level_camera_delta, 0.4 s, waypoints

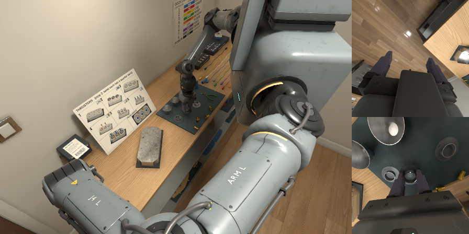R 72 893 876, 0 100 0, 84 0 54, 32. L -220 682 171, 0 100 0, 7 0 100, 94. Base. Camera 951, 0 74 67, 100 0 0

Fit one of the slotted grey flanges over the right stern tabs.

R395461411500474500468 L500500500 B500500500
